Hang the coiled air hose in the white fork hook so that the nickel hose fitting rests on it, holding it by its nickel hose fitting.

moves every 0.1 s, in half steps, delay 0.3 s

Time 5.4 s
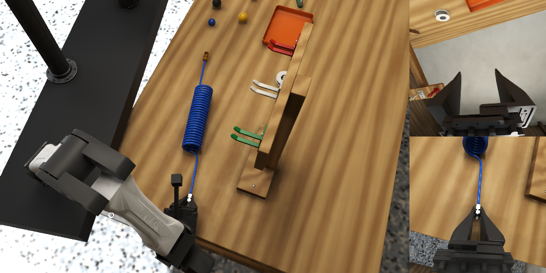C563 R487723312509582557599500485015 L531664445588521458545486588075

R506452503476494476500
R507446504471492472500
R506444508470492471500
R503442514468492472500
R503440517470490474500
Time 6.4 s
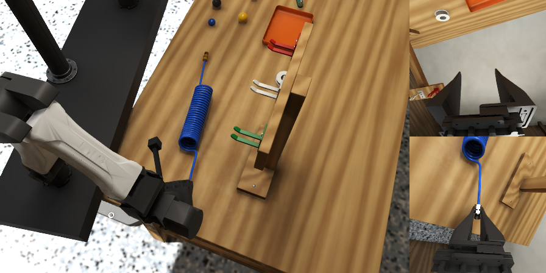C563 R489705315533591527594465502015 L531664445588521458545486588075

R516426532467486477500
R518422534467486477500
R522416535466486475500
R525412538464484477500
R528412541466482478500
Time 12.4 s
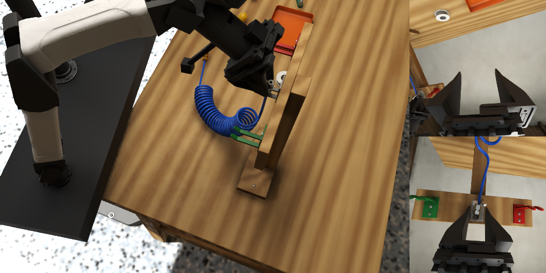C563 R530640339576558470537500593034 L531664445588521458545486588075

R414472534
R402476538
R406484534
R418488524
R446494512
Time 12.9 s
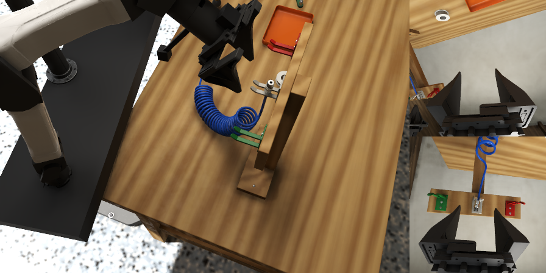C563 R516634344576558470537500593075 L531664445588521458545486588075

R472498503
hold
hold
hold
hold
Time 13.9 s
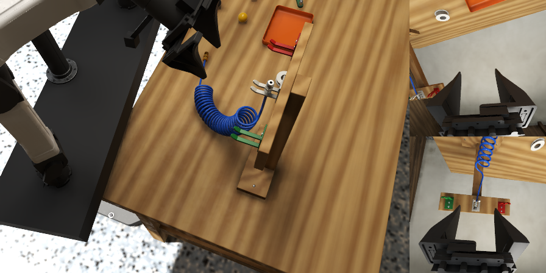C563 R503633349576558470537500593075 L531664445588521458545486588075

hold
hold
hold
hold
hold
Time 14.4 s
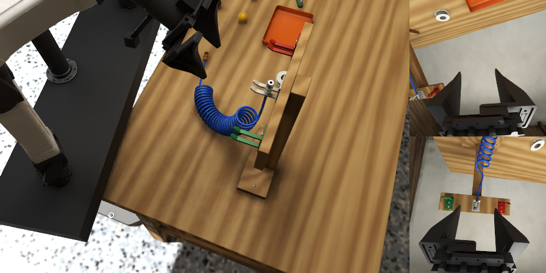C563 R503633349576558470537500593075 L531664445588521458545486588075

done
